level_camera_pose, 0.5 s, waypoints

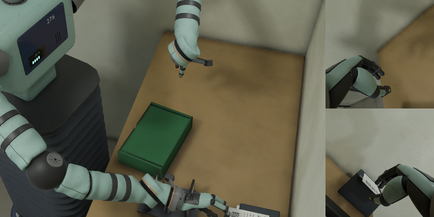R 157 1122 611, 66 73 -16, 71 -68 -17, 25, tips 12 21 105, 18 58 105, 4 58 105. L 61 1035 1077, -5 100 2, 6 3 -100, 27, tips 12 -20 105, 18 -59 105, 4 -59 105. Base. Camera 1211, 0 75 66, 100 0 0
R539780403566573484571432483025t500500500i500500500m500500500 L515759519495600502506503400027t500500500i500500500m500500500 B500500500

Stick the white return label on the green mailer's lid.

R542782402566573483571432482025 L515759519495600502506503400026t501500499
